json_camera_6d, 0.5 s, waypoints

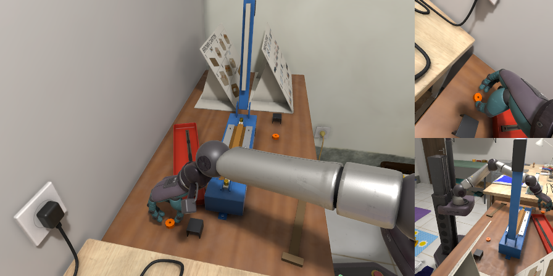R -99 203 675, 0 80 60, -98 -13 18, 30, tips 15 24 124, 23 69 126, 6 69 125, -10 40 66, -22 39 60. Base. Camera 596, -4 -81 -59
{"arm": {"position": [-0.099, 0.203, 0.675], "rotation": [-0.219, 0.582, -0.783, -0.976, -0.129, 0.178], "gripper": 0.030, "thumb": [0.015, 0.024, 0.124], "index": [0.023, 0.069, 0.126], "middle": [0.006, 0.069, 0.125], "ring": [-0.010, 0.040, 0.066], "little": [-0.022, 0.039, 0.060]}, "base": [0.000, 0.000, 0.000]}

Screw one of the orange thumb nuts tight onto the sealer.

{"arm": {"position": [-0.098, 0.219, 0.687], "rotation": [-0.228, 0.585, -0.779, -0.974, -0.126, 0.190], "gripper": 0.030, "thumb": [0.015, 0.024, 0.125], "index": [0.024, 0.069, 0.125], "middle": [0.006, 0.069, 0.125], "ring": [-0.010, 0.040, 0.067], "little": [-0.021, 0.039, 0.060]}, "base": [0.000, 0.000, 0.000]}
